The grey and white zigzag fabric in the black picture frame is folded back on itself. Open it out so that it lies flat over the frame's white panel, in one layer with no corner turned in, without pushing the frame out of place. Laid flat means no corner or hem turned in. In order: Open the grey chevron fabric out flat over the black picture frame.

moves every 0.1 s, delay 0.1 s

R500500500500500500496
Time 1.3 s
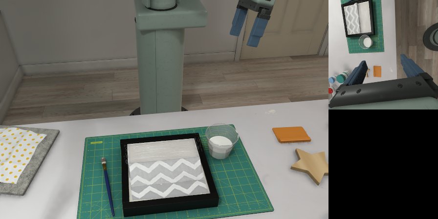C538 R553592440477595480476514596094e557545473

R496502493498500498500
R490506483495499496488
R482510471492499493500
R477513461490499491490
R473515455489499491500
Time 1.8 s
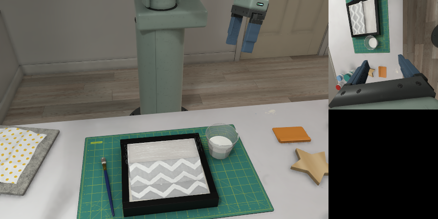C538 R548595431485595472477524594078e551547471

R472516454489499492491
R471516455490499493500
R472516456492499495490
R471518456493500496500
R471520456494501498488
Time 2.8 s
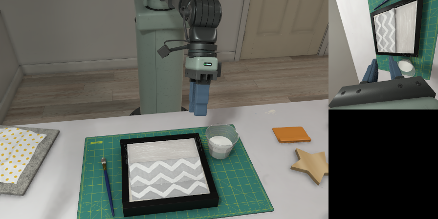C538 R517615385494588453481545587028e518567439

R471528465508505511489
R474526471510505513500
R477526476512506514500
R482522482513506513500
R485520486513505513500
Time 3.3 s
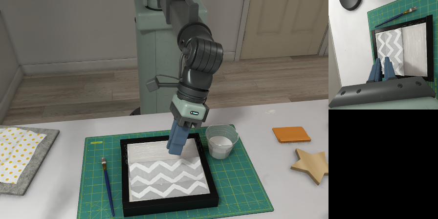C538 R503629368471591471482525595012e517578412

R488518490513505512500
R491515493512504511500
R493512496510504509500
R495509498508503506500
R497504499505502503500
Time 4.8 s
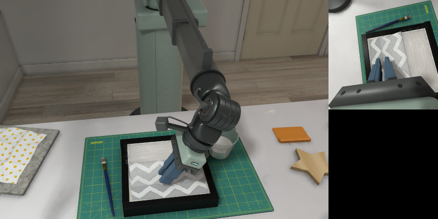C538 R498648365450586496488497599012e524597392

R501509500
hold
hold
R500503501500500499511
R500503503500500499523
R500503505
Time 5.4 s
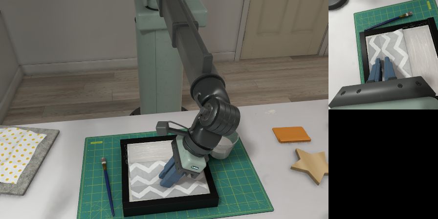C538 R498650365450586496488498599012e524600392

R500503506500500500532
R499503506499500500500
R499503506499500500526
R499503506
R499503506500500499520
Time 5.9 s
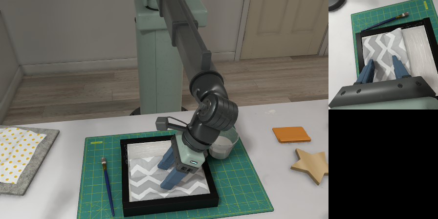C538 R498650368450586495488499599055e524600396

R499503507
R499503506500500500515
R499503507
R499503506501500500515
R499503507
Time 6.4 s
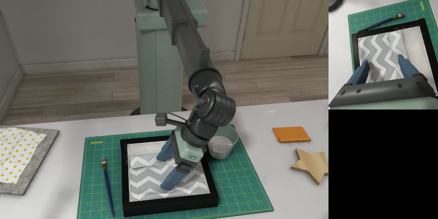C538 R498650372450586494488500599085e523600400

R499502506
R499502506
R500502505
R500500504
R500499504500500500500
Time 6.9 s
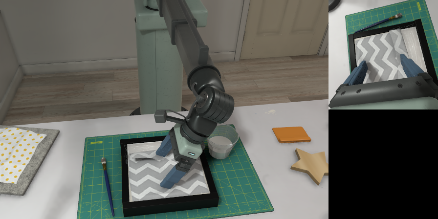C538 R497650374450586495488500599094e523600402

R498498510
R498498516
R498498519
R498498520
R497498520
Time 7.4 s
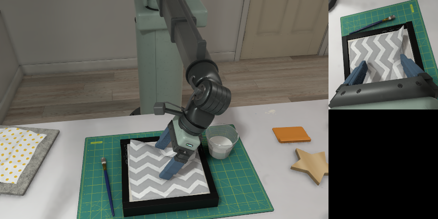C538 R497649381450586494488500599094e522599408

R497498518501500500500
R499499511
R500500504
hold
hold
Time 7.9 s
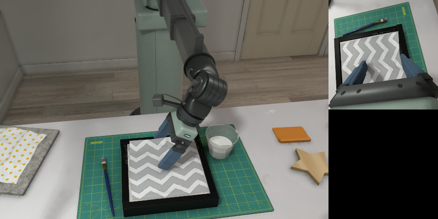C538 R496648388450586495488499599094e521599415

hold
hold
hold
hold
hold
R499495506
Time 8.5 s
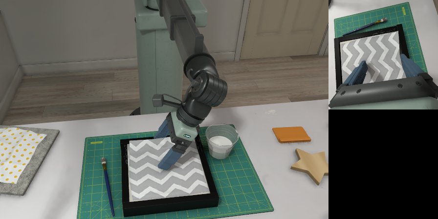C538 R496648387450586495488499599094e521599415

R498489513499500499500
R499485516496499497500
R500483515493498495500
R500478518490497493500
R500475522488496492500
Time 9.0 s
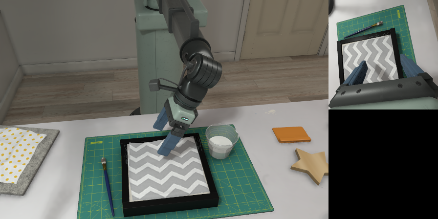C538 R496641394455588488487507599094e519593424

R501472527487496491500
R502470528487497491500
R502470530488497492500
R502470531489497492500
R503472530490497493500
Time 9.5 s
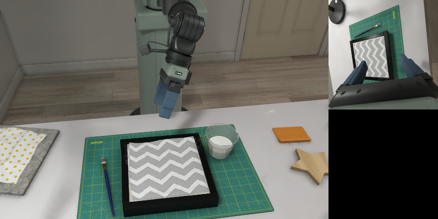C538 R496626409470589465483532593094e512579451

R503476527491497494500
R502480523493498495500
R501485518495498496500
R500491510497499498500
hold
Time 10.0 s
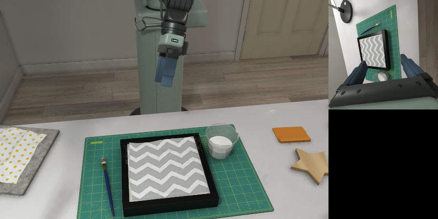C538 R497615422481585452483546587094e507571473

R500500499
R500500500500500500500
hold
hold
hold
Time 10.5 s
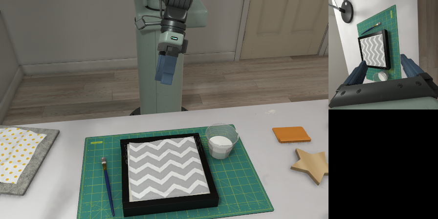C538 R497614422481585451483546587094e507570474

hold
hold
hold
hold
hold
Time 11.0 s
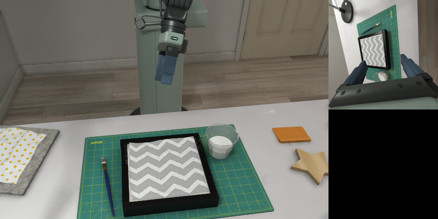C538 R497614422481585451483546587094e507570474

done
